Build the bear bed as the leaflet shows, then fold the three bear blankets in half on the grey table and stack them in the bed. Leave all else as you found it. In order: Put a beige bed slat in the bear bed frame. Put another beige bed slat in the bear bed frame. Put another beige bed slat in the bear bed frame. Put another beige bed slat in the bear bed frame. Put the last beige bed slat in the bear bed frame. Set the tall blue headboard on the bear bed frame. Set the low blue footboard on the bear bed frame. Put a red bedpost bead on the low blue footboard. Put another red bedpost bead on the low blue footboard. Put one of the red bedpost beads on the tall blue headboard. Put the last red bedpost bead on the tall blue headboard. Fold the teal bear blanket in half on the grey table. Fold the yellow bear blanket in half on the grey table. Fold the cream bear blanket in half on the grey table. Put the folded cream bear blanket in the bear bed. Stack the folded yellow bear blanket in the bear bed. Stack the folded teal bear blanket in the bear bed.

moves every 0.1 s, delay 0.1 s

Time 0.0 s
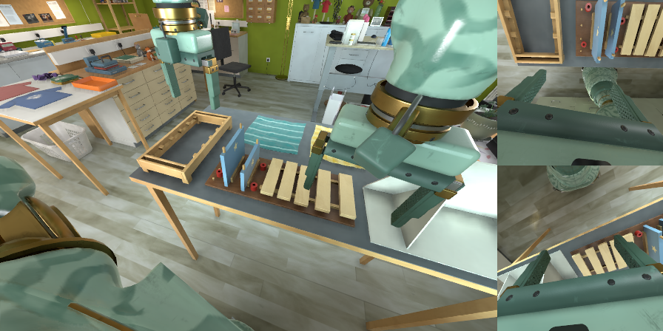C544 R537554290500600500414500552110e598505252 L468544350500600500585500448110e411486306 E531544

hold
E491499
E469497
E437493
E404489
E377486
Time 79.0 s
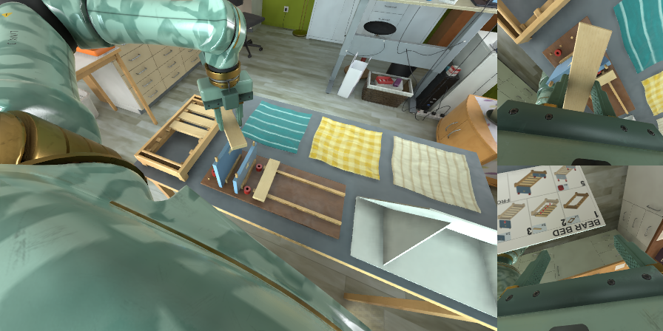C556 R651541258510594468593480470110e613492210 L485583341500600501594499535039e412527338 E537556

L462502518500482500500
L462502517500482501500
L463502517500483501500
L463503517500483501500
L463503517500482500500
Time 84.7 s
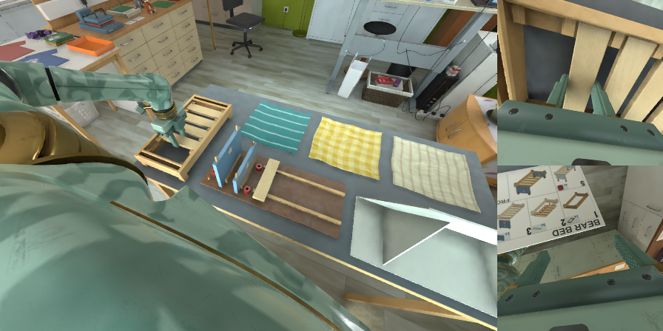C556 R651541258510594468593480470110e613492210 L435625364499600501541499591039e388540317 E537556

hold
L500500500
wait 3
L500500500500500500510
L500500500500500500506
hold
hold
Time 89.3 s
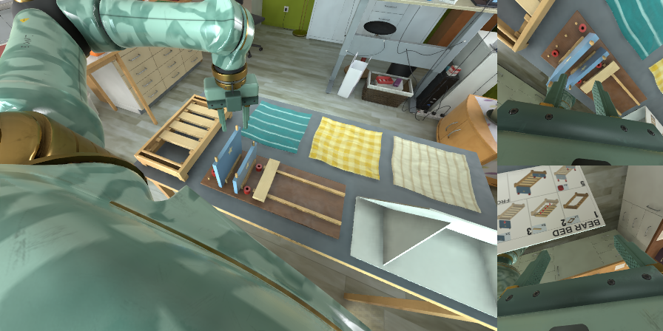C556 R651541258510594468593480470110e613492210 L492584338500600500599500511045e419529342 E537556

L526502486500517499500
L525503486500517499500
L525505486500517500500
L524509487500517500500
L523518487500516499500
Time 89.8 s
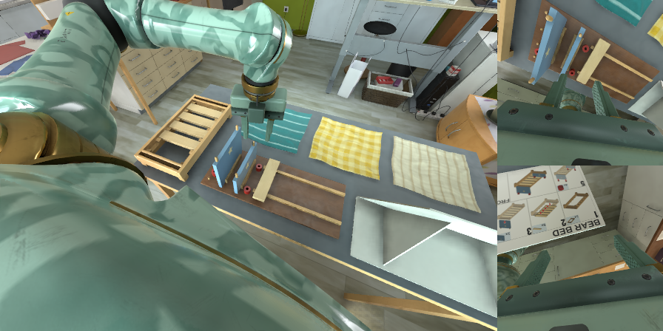C556 R651541258510594468593480470110e613492210 L507585330500600500598500480045e436529348 E537556

L521529488500514499500
L513538493500509500500
L505544497500504500500
L500547499
L499547500
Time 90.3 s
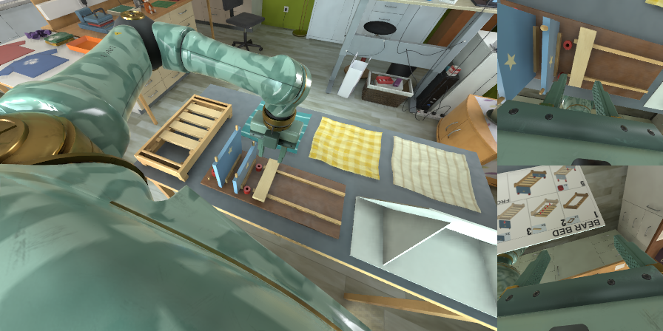C556 R651541258510594468593480470110e613492210 L515602325499600500592500460045e447539350 E537556

L499543500
L499536500
L498526500
L498516500
L499507500
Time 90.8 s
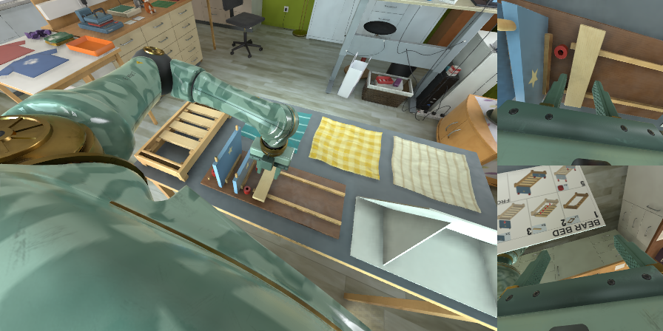C556 R651541258510594468593480470110e613492210 L516623325500600499592500460045e448552348 E537556

hold
hold
hold
L500500499
L500502499
L501504499501501500500
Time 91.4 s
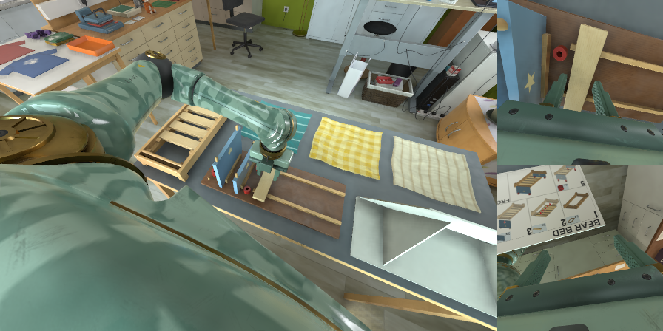C556 R651541258510594468593480470110e613492210 L516625325500600499592499460045e448553348 E537556

L501505499
L500505499
L500505500
L500505500
L500505500
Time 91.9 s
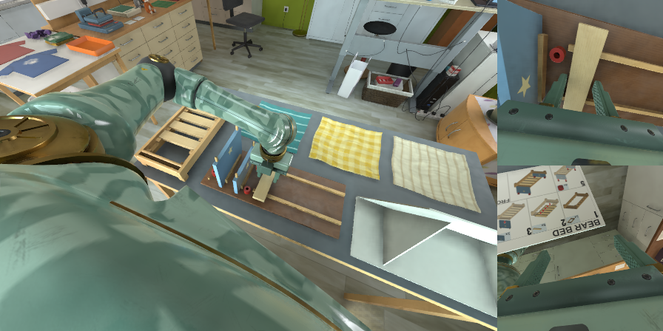C556 R651541258510594468593480470110e613492210 L516628325500600500591500459045e449554347 E537556

L499505500
L499505500
L500504499
L500503499
hold
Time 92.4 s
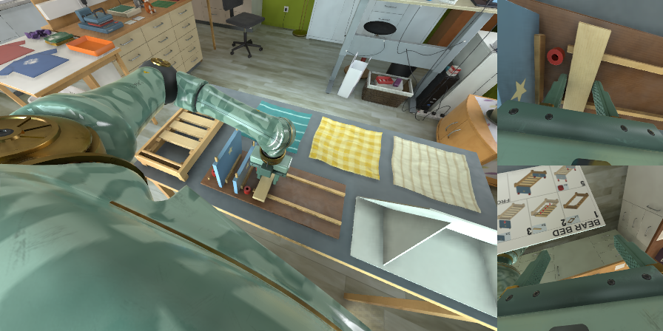C556 R651541258510594468593480470110e613492210 L516630325500600500591500459045e449556347 E537556

hold
hold
L500500500500500500460
L500500500500500500460
L500500500500500500490
L500500500500500500490
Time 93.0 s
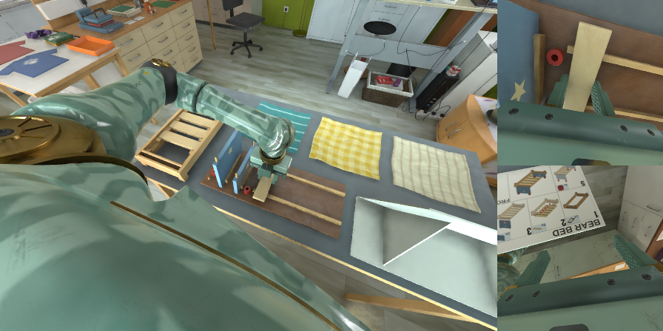C556 R651541258510594468593480470110e613492210 L516631325500600500591500459039e449556347 E537556

L500500500500500500490
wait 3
L499494499
L499488499
L500477500
L501466500
L501457500500499500500
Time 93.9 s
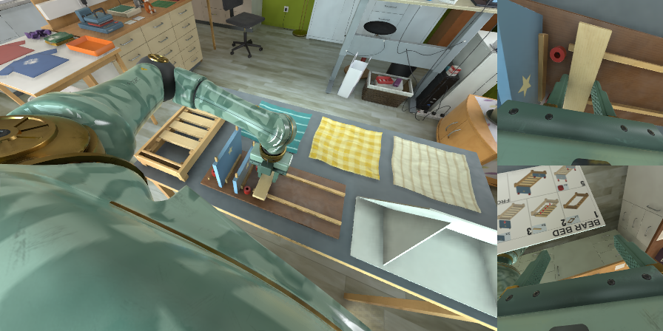C556 R651541258510594468593480470110e613492210 L516625325500600500591500459039e448553348 E537556

L501453502500498500500
L501451503499497501500
L500451503499495501500
L493454504500491500500
L484458504500487500500
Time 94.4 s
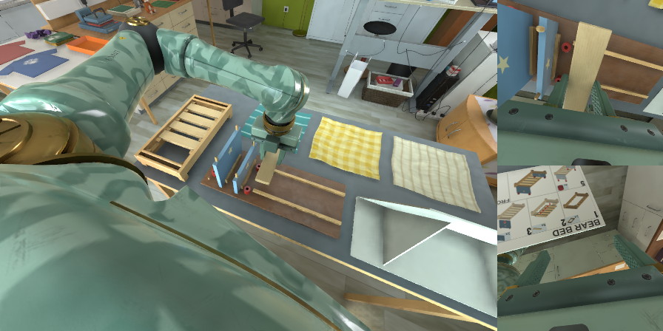C556 R651541258510594468593480470110e613492210 L516601326500600500593500464039e447538350 E537556

L477468504499484500500
L474480504499483501500
L472488504500483501500
L471492503500483501500
L470494503500482500500
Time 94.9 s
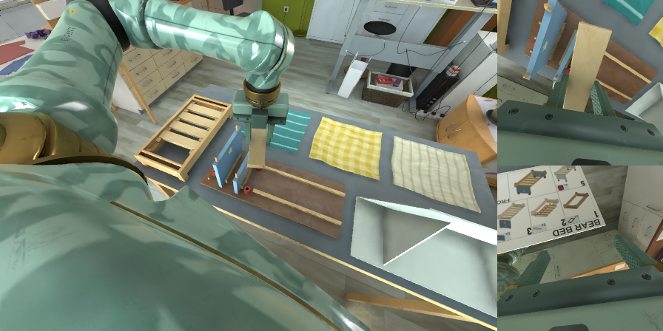C556 R651541258510594468593480470110e613492210 L504586329500600500600500491039e434527347 E537556

L469496504500482500500
L468497505500483501500
L467498506500483501500
L467498508500483500500
L466499508500483500500
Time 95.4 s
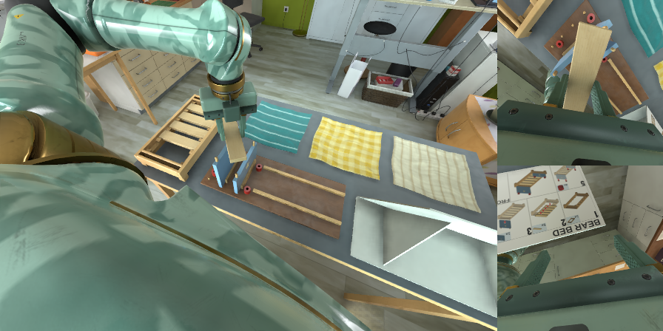C556 R651541258510594468593480470110e613492210 L488584331500600500597500524039e415528340 E537556

L465500509500482501500
L464500510500483501500
L463501511500483501500
L462502512500483500500
L461502512500483500500
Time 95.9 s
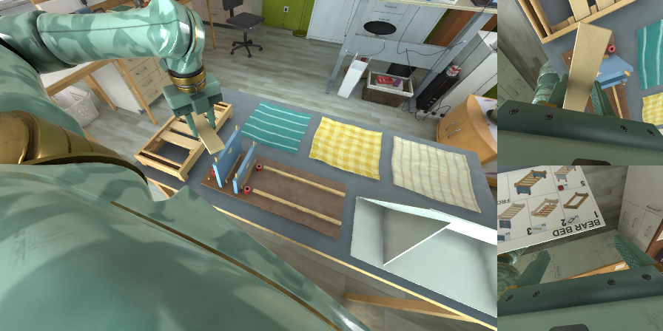C556 R651541258510594468593480470110e613492210 L468584337500600500584500554039e396534326 E537556

L461502512500483501500
L462503513500483501500
L462504513500482501500
L461508513500482501500e485510472
L461513513501483501500e487510473
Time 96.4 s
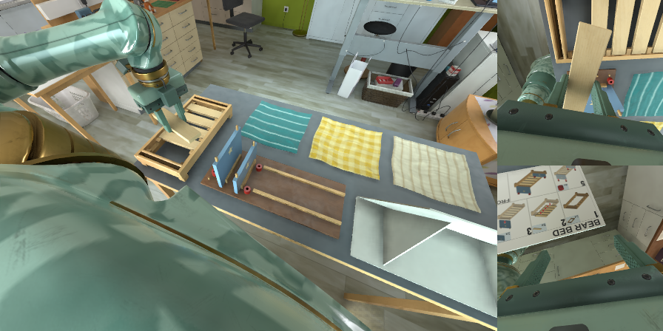C556 R651541258510594468593480470110e613492210 L448586344500600499562500578039e384539310 E537556

L465524511501486501500e490510476
L472534509500489500500e493513480
L482542507500493500500e497511489
L490546504e499510494
L495543501e501508499
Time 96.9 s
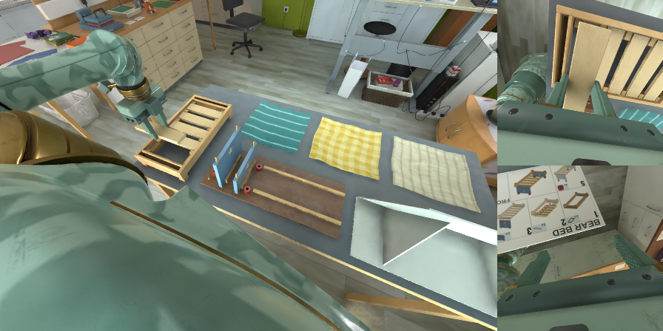C556 R651541258510594468593480470110e613492210 L431601349500600499541501591039e379545299 E537556

L498536501501500500500e501505501
L499526500e501502502
L499515500e501497503
L499507500e500498501
Le500501500
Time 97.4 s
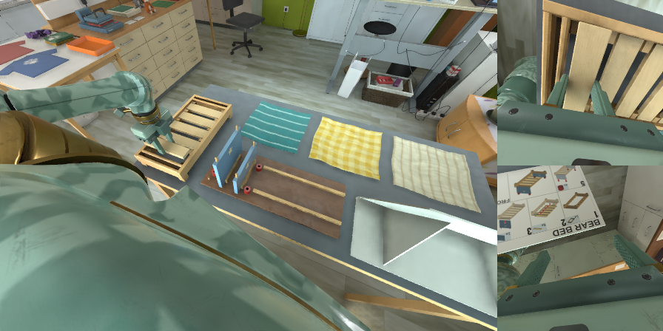C556 R651541258510594468593480470110e613492210 L430618350500600500541500591039e380547299 E537556

L501499500
hold
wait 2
L500500501
L500501501501500500500e500495502
L500503501e500493503
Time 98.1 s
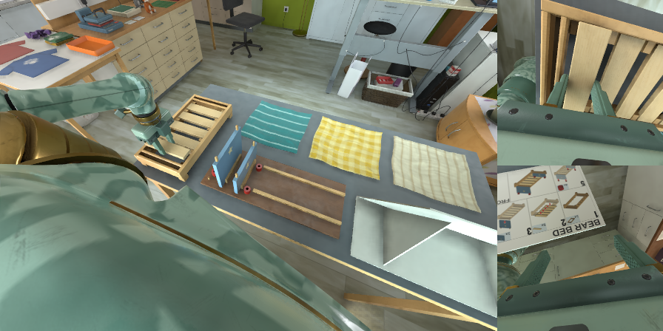C556 R651541258510594468593480470110e613492210 L430618350500600500541500591039e380547299 E537556

L500503500e501493504
L499502500e500497501
hold
hold
L500499500
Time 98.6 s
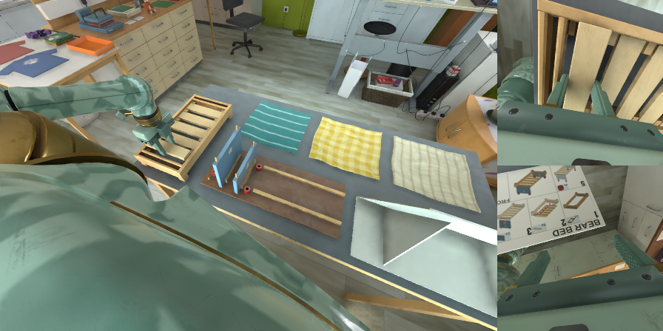C556 R651541258510594468593480470110e613492210 L430620350500600501541499591039e380545300 E537556

hold
L500500500500499501500
L500502500
L500504500
L500505500
L499505499
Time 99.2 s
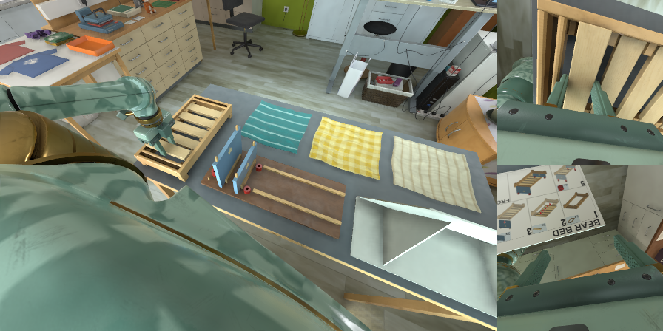C556 R651541258510594468593480470110e613492210 L430621350499600501540500591039e380544301 E537556

L499505499
L500505500e501495504
L500506500e501493505
L499506500e502495505
L499505500e501497503
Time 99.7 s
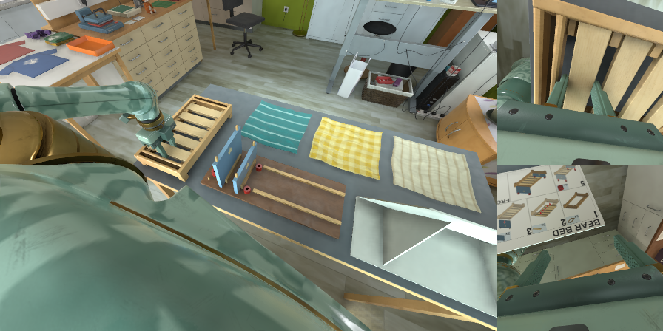C556 R651541258510594468593480470110e613492210 L430624350499600500540500591039e381543303 E537556

L499503500e500496502
L499503500e501496503
L500500500e500500500
Le500503499
hold
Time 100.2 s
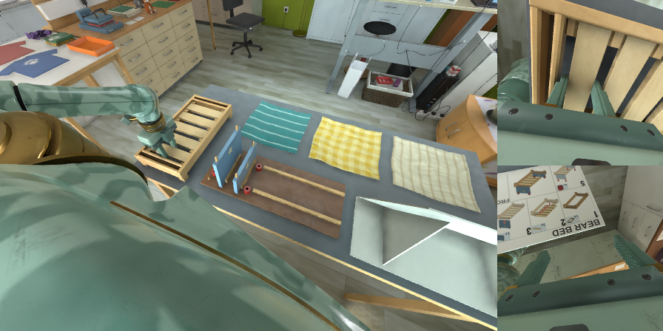C556 R651541258510594468593480470110e613492211 L430625351499600500541500591039e381542304 E537556

hold
hold
hold
L499500500500500500510
L499500500501500500505
hold
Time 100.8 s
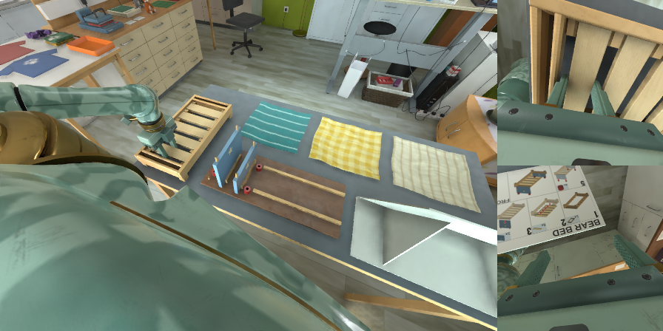C556 R651541258510594468593480470110e613492210 L430625350499600500541500591047e381542304 E537556

hold
L500498499
L500496500
L500493500
L500488499
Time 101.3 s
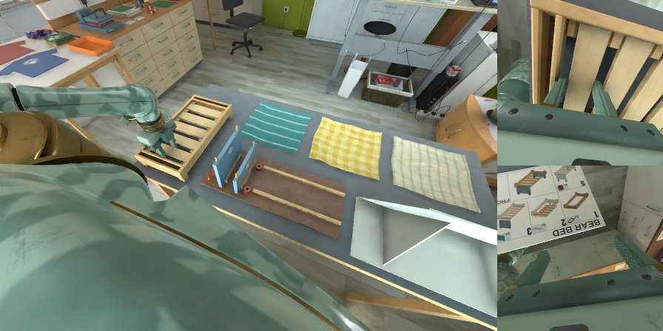C556 R651541258510594468593480470110e613492210 L430625351499600501541499591044e381542303 E537556

L500482499
L500478500
L500481500
hold
hold
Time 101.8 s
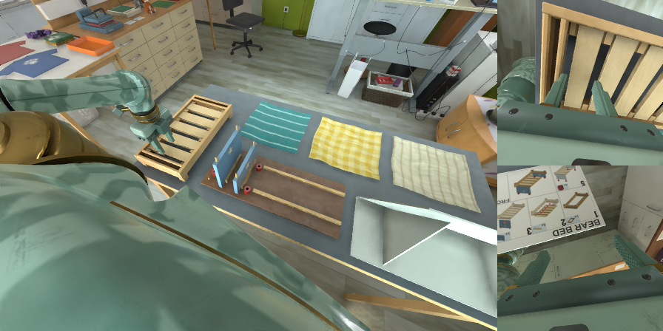C556 R651541258510594468593480470110e613492210 L430616350499600501541499591044e380541301 E537556

hold
hold
L502495499499502500486
L504489499499504500500e500502500
L508480499500507500500e500502500
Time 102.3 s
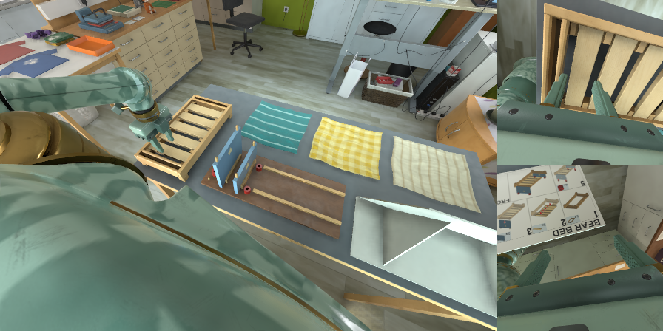C556 R651541258510594468593480470110e613492210 L430615350499600501542500591039e380541301 E537556

L512472498500511500500e500499502
L515466497499514500500e501495506
L517464497499516499500e503495509
L519468497499517499500e505496512
L519475496499517500500e506497514
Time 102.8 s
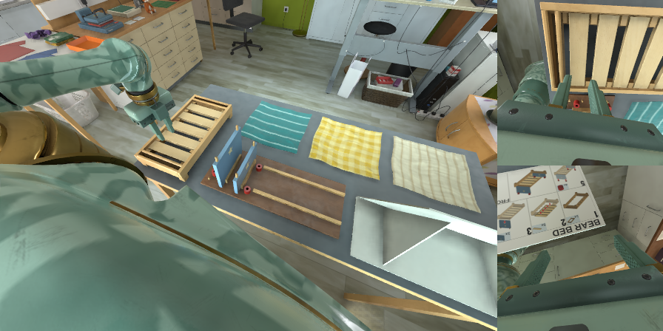C556 R651541258510594468593480470110e613492210 L437598349500600500562500578030e381540304 E537556

L520482496500517500500
L520487496500517500500
L521490495499517500500
L521492495499517500500
L521494495500516499500
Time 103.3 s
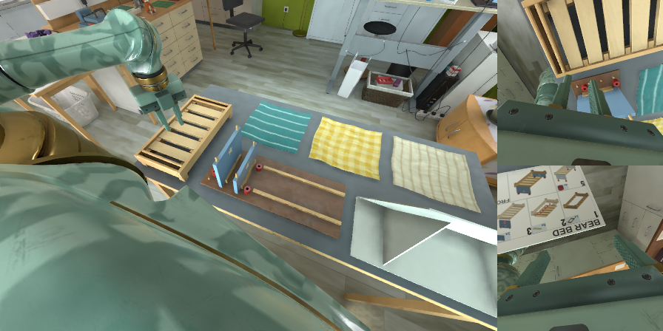C556 R651541258510594468593480470110e613492210 L448590347500600500584501554030e385538313 E537556

L521496494500516499500
L521498494500517500500
L522499495500517500500
L522499495500517500500
L521498495500517500500
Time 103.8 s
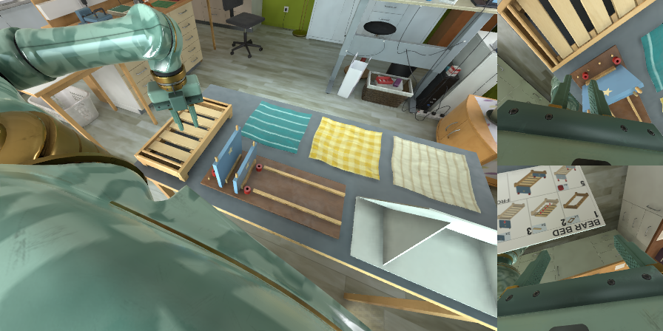C556 R651541258510594468593480470110e613492210 L459588344500600500596500529030e390536320 E537556

L521498495500517499500
L521498495500516499500
L521498494500516500500
L522498494500517500500
L522499495500517499500
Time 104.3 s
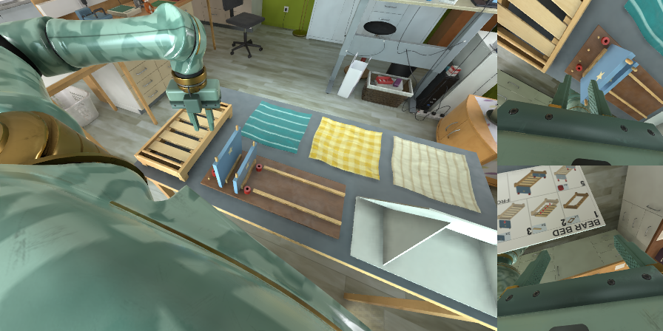C556 R651541258510594468593480470110e613492210 L472587341499600500600501494030e401534331 E537556

L521499495500517499500
Re500500500 L521501495500517500500e519494514
L520505495500516500500
L516514496500512500500
L510522497500508500500
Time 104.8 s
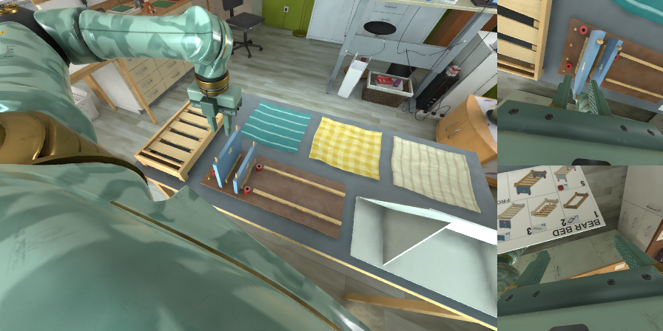C556 R651541258510594468593480470110e613492210 L483589339499600500593500464030e411532338 E537556

L504520498
L500513499
L499506500
L499502500
hold
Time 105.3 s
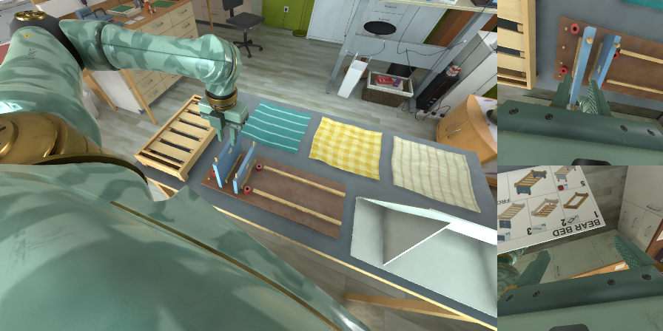C556 R651541258510594468593480470110e613492210 L485597338499600500591500459030e412535339 E537556

hold
L500501499
L499504499500500499500
L499510500
L499514500
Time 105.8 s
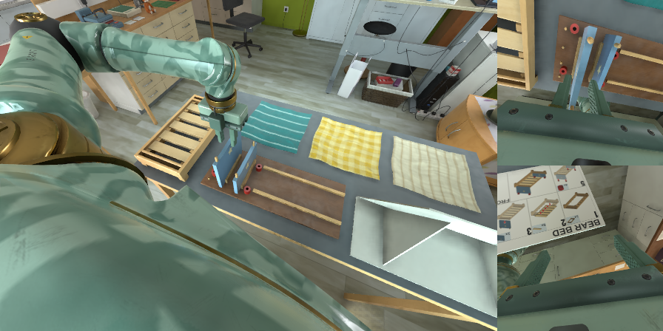C556 R651541258510594468593480470110e613492210 L485598338500600500591500460030e412535339 E537556

L499516500
L500515500
L500515500
L500515500
L499511500
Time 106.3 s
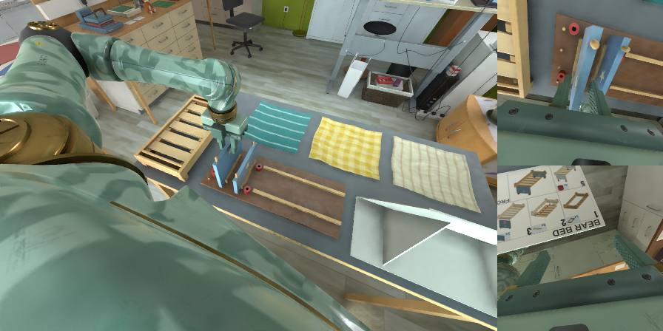C556 R651541258510594468593480470110e613492210 L485607338500600499591499460030e412538339 E537556

L499506499
L500503499
hold
hold
hold
L499499500501500500470
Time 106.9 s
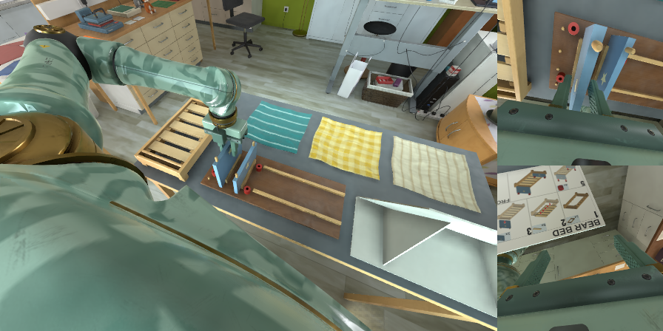C556 R651541258510594468593480470110e613492210 L485610338501600499591499460030e413539339 E537556

hold
hold
hold
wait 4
L500495500
L500490500
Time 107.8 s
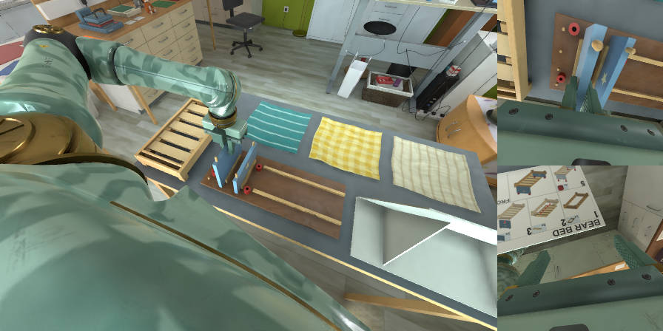C556 R651541258510594468593480470110e613492210 L484609338500600500591500459012e413539339 E537556

L500481499
L499473499
L495468501500495500500
L489469502499490500500
L484477503499487500500
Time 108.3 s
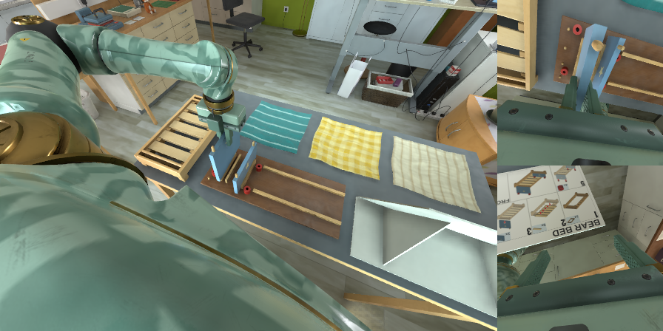C556 R651541258510594468593480470110e613492210 L482595339500600500594500466012e409535337 E537556

L480484504500484500500
L479488504500483500500
L479490503500483500500
L479492502500483501500
L479493502500483501500
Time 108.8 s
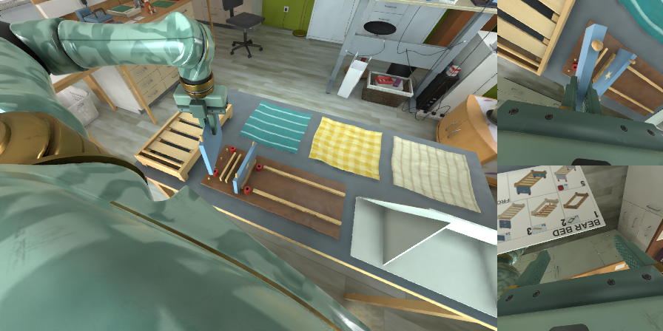C556 R651541258510594468593480470110e613492210 L472589341501600500600499494012e401534330 E537556

L479494501500483500500
L478496500500483500500
L477497500500483500500
L477498499500484500500
L477499498500484501500
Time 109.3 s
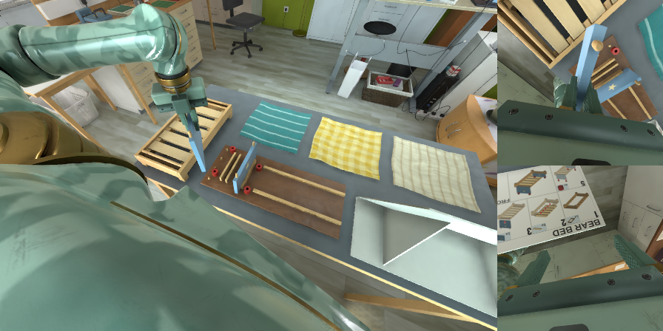C556 R651541258510594468593480470110e613492210 L460587341501600500597499526012e391536321 E537556

L476500498499483501500e486506478
L476500498499483500500e486507478
L476501498500483500500e487506477
L477500498500483500500e487504477
L476500498500483501500e489503478
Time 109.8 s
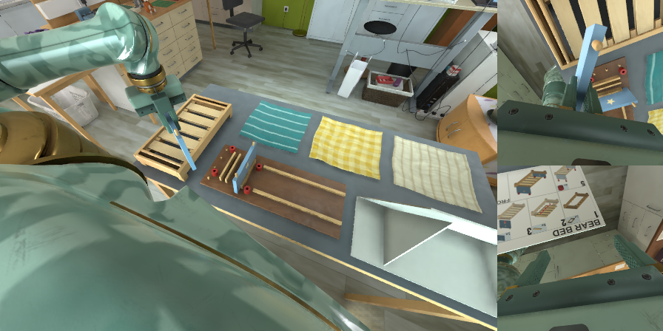C556 R651541257510594468593480470110e613492210 L447587340501600500584500555012e383538308 E537556

L476500498500483501500e489503477
L476501498500483500500e490503477
L476501498500484500500e492503477
L476500498500484500500e493502478
L477500498500483500500e494502478
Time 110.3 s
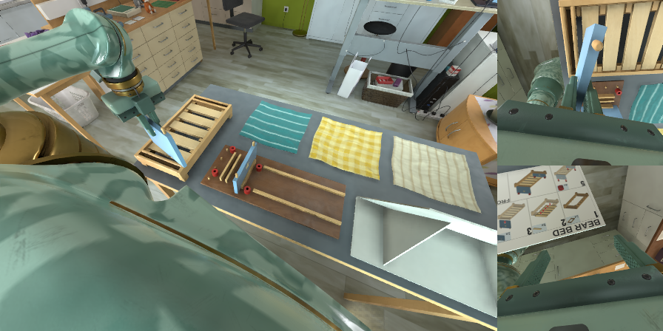C556 R651541258510594468593480470110e613492210 L435588339500600500562500578012e378540296 E537556

L478501498500483501500e495501481
L481507498500487501500
L486513498500491500500
L493514499500495500500
L498510500
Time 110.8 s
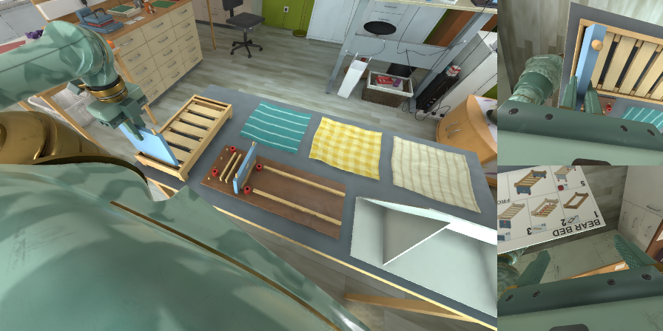C556 R651541258510594468593480470110e613492210 L425592339500600500542500591012e375542286 E537556

L500505500
hold
hold
hold
hold
L501500499500499501500
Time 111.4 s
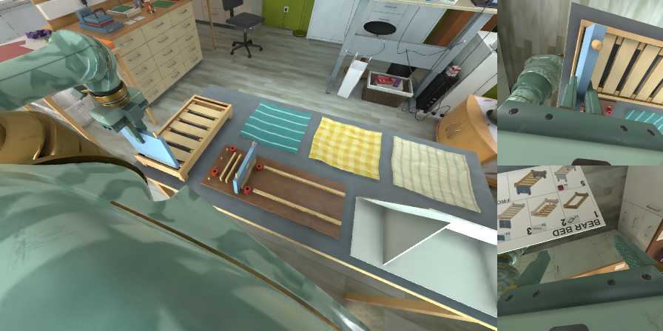C556 R651541258510594468593480470110e613492210 L425595339500600500541500591012e375543285 E537556

L501502499
L500504499
L500505499
L500505500501500500500e501505499
L500505500e501507499
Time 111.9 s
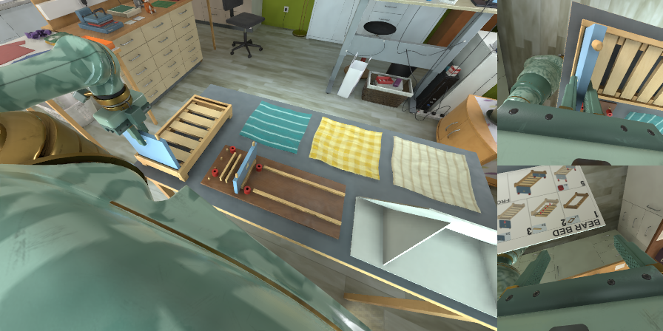C556 R651541258510594468593480470110e613492210 L425597339499600500540500591012e375543285 E537556

L500499500500500500500e499498500
hold
hold
hold
hold
hold
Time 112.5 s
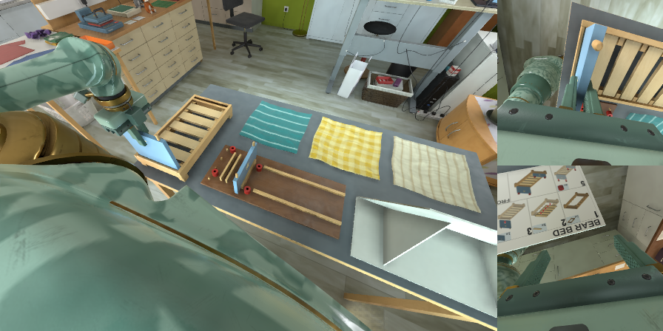C556 R651541258510594468593480470110e613492210 L425597339499600500540501591012e375543285 E537556

hold
L501500499
L501502499
L501503500
L501505500
L500506500
L500507500
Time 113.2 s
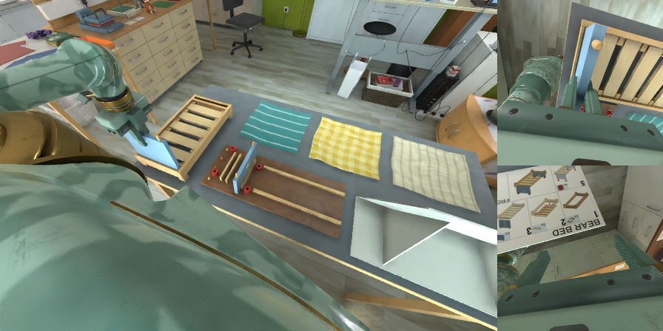C556 R651541258510594468593480470110e613492211 L425598339498600500540500591012e375543286 E537556

L500507499
L500507499
L500507500
L500507500
L501507500
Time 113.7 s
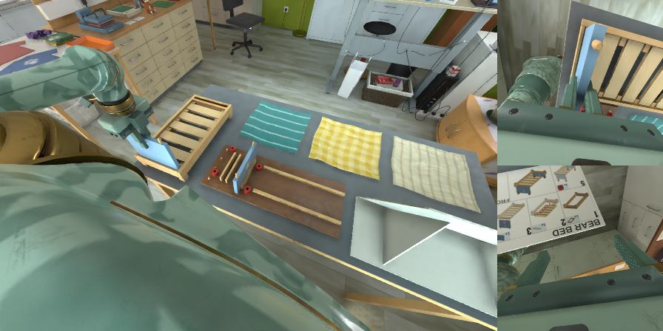C556 R651541258510594468593480470110e613492211 L425600339499600500540500591012e375543286 E537556

L501507500
L500507500
L500507500
L500507499e500506497
L501507499
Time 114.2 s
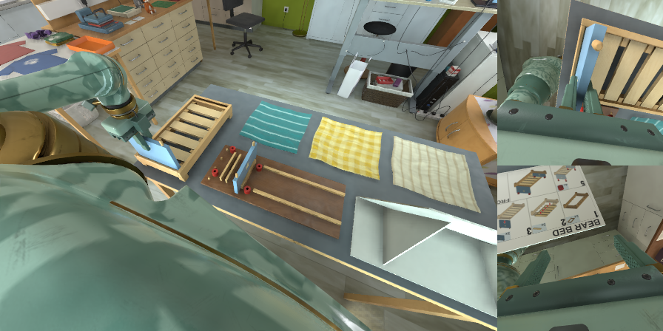C556 R651541258510594468593480470110e613492211 L425603339499600500541500591012e375544286 E537556

L501507500
L501509500
L501511499
L501500500500500500500
hold
